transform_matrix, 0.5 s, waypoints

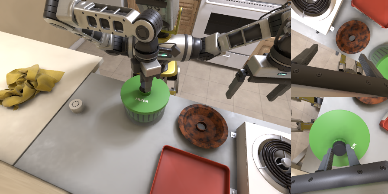R 336 -51 1019, 0 0 -100, 91 42 0, 34. L 409 257 1079, 0 0 -100, 0 -100 0, 110. Base. Camera 697 -37 1415, -61 -2 -79, -6 100 2
right matrix: -0.418 0.908 0.003 0.336 0.908 0.418 -0.004 -0.051 -0.005 0.001 -1.000 1.019; gripper: 0.034
left matrix: 1.000 0.001 0.000 0.409 0.001 -1.000 0.000 0.257 0.000 0.000 -1.000 1.079; gripper: 0.110
base: 0.000 0.000 0.000

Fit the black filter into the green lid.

right matrix: -0.417 0.909 0.004 0.336 0.909 0.417 -0.003 -0.051 -0.005 0.002 -1.000 1.011; gripper: 0.028
left matrix: 1.000 0.001 0.000 0.409 0.001 -1.000 0.000 0.256 0.000 0.000 -1.000 1.079
